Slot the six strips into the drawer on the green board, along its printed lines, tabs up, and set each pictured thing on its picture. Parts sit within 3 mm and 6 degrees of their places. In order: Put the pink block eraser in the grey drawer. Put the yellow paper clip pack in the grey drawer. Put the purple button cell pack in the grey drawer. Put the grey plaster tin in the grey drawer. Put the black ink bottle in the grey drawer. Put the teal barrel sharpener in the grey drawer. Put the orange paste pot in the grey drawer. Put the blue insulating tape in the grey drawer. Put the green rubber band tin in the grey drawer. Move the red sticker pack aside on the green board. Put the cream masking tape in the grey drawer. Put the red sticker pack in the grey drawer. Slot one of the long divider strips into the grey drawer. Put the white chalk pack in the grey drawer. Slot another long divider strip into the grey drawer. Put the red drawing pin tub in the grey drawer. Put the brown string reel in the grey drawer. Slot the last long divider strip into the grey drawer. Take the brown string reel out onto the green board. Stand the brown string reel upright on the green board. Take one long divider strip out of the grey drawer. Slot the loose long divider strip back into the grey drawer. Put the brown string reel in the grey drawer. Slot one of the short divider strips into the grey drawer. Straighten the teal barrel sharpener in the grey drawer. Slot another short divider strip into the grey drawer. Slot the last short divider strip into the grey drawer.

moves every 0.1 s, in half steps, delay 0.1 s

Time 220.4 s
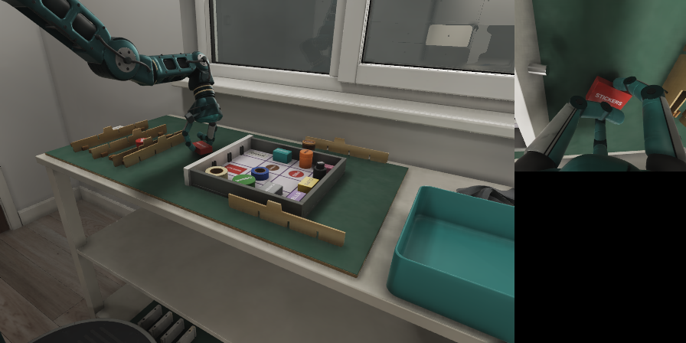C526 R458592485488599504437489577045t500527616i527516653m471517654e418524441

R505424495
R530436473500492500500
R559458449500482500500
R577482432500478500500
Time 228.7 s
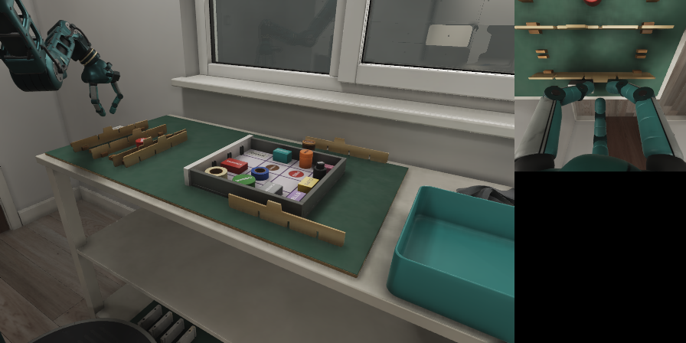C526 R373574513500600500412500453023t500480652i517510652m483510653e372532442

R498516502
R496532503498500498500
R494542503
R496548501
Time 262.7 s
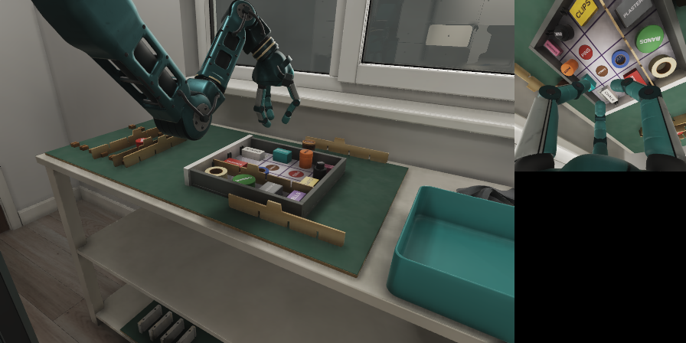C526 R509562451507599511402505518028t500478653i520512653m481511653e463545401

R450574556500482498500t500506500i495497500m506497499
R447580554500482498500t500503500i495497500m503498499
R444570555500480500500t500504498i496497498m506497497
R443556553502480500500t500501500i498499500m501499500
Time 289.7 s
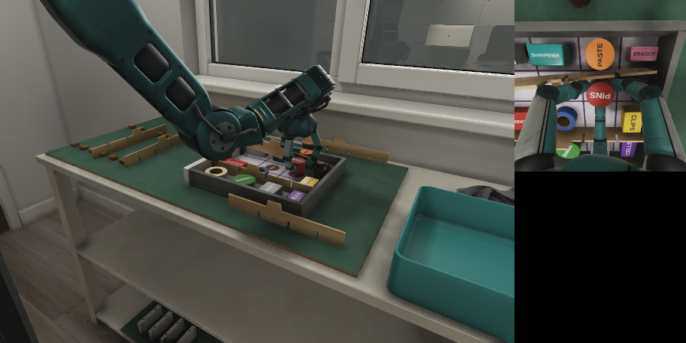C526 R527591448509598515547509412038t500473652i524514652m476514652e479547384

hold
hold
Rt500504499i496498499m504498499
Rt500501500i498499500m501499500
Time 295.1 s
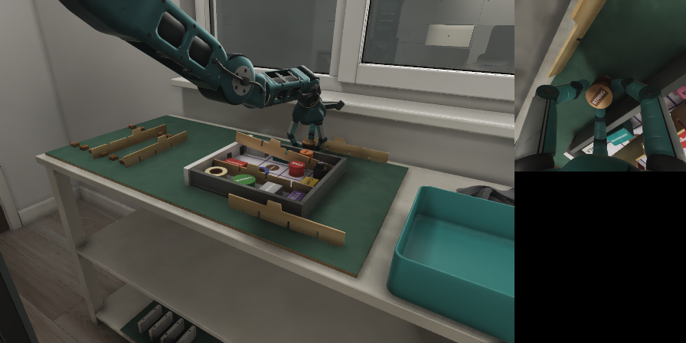C526 R540591483509597522464524410037t500473652i523513652m477513652e485528405

R500494500i493496498
R500486500t500504499
R500470500502500500500
R500452500
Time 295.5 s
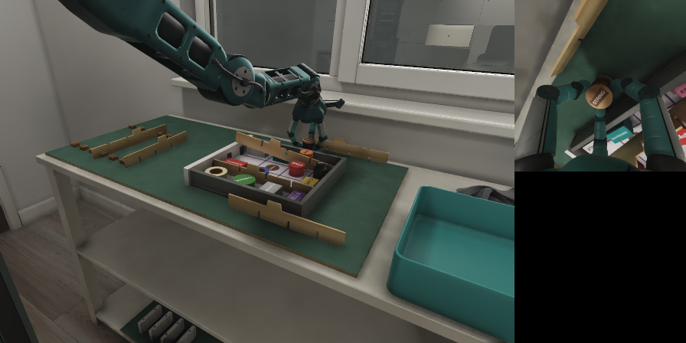C526 R540588483509597523464524410036t500473652i523513652m477513652e484529405

R495430495500494500500
R484420488500486500500
R458440464498464500500
R433468441496442501500
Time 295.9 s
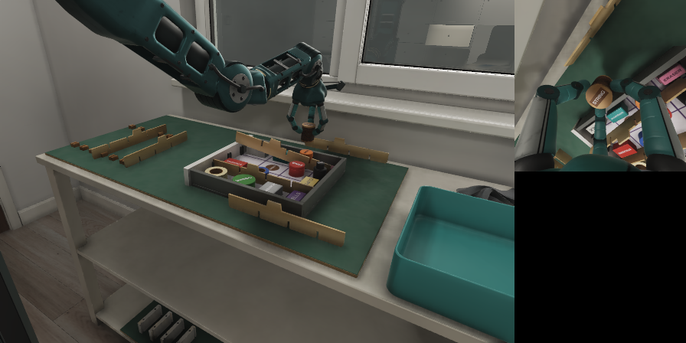C526 R536574480507597524474525407036t500473652i523513652m477513652e483533402

R419490429496428501500
R416498428498424502500
R420508427498426502500
R427514432500432502500
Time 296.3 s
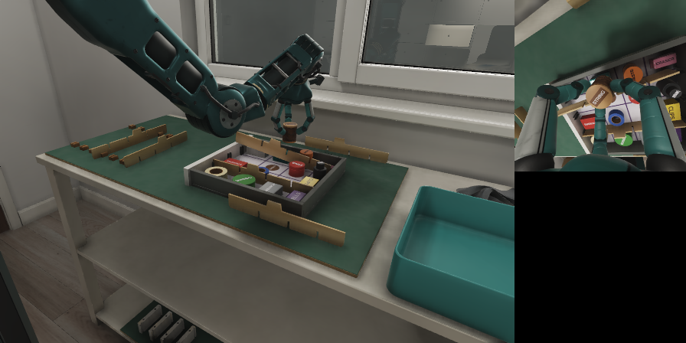C526 R518573463495597522529523407036t500473652i523513652m477513652e480542392

R446516449501450504500
R469514470501470504500
R486510488501486504500
hold
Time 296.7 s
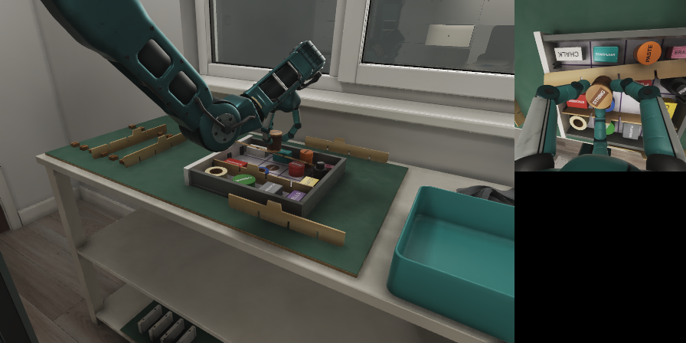C526 R512575458489597522545524414036t500473652i523513652m477513652e479545389

hold
hold
R500508500496500499500
R500520502494498499500
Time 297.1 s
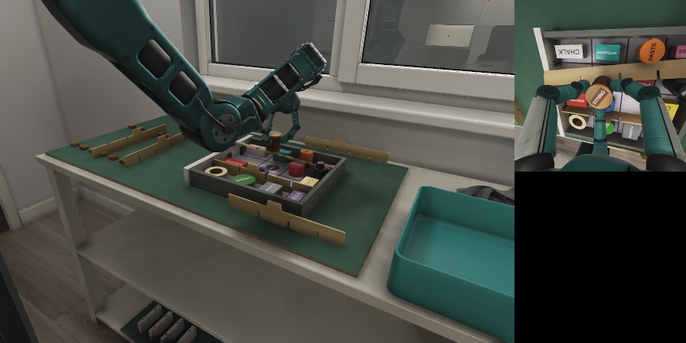C526 R511577457489597520546523414036t500473652i523513652m477513652e479545389

R500538502494498499500
R500548502494500499500
R500550500
R498554500m505497500
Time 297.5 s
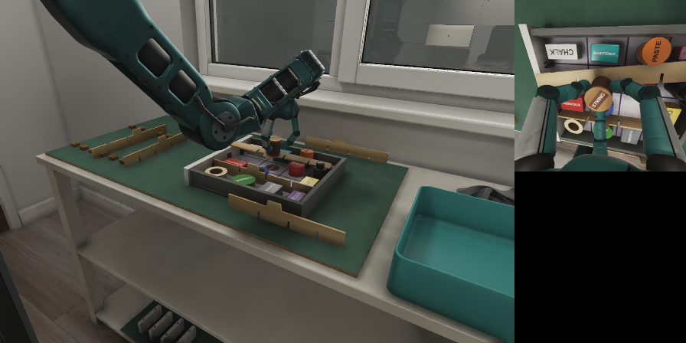C526 R512583458490598518546521414035t500473652i522513652m478513650e479545390

R498548500
R500534500
R498524498
R498524498
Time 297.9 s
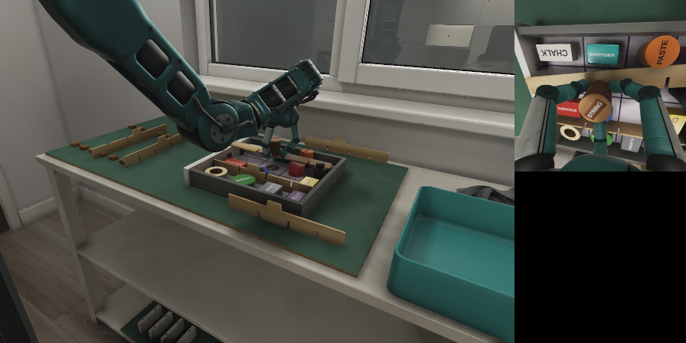C526 R512586458490598518546521414035t500472652i521512651m477513651e478545389

hold
hold
Rt500503499i498499499m503498499
Rt500501500i500500501m501500500
Rt500499500i501501500m499500500
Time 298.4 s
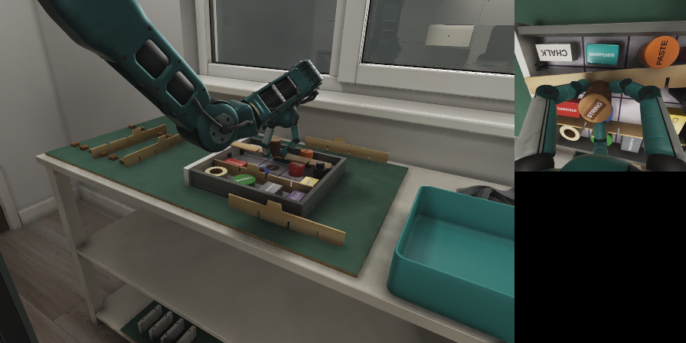C526 R512586458490598518546520414036t500472652i521512650m477514651e478545389

Rt500498500i502501501m499501500
Rt500498500i504502502m499501500
Rt500498500i505503503m498501500
Ri507504504
hold
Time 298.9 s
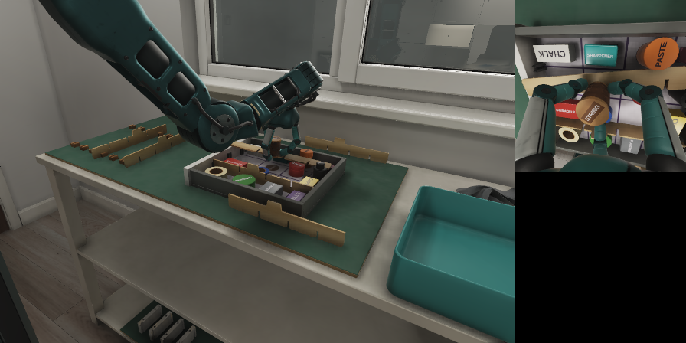C526 R512587458491598518546520414040t500469652i519511648m474515652e478545389

R494514499i509505505
R496508499i510506506
R496494499i510506506
R498472500i511506506
R505454507499492496500
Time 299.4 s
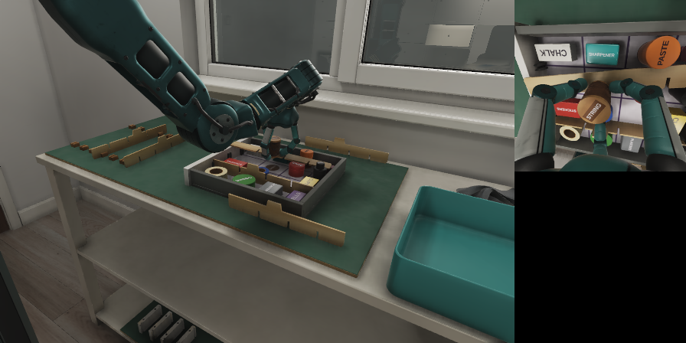C526 R511585458490598517546520414044t500468652i525514652m473515652e478545389

R517442516502478486500i502501500
R528450528502460473500i498499498
R540466540501442464500i497498498
R541482542500442462500t500499500m499500501
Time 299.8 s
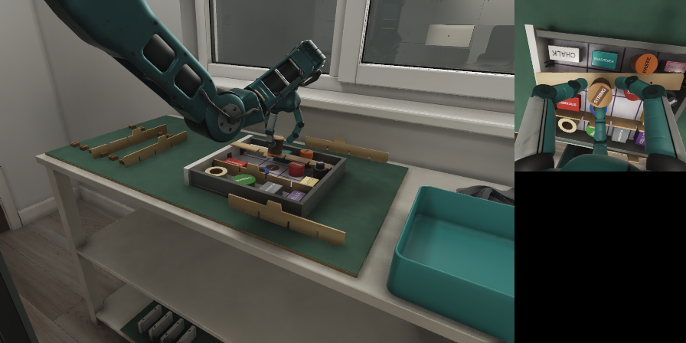C526 R516575462499599517564513425047t500468652i529517653m473515652e483537397

R533492531500454470500
R519498517497472482500
R509496507499488492500
hold
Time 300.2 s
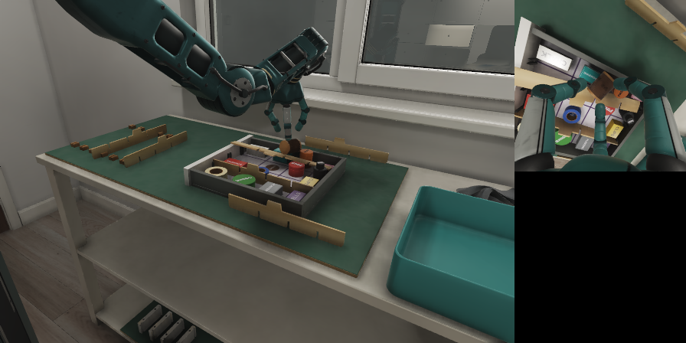C526 R522573468512598517585499447047t500468652i528516652m472516653e485531402

hold
Ri501500500
B500500503
B500500510
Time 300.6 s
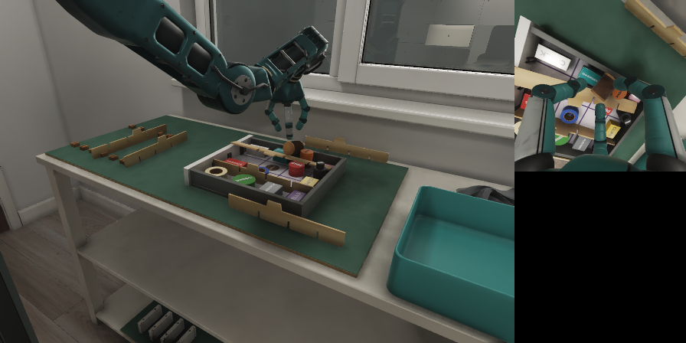C526 R522573468513598518585499447048t500468652i528516652m472516653e485531402

B500500521
R498500502 B501500533
R496500503 B501500543
B501500553
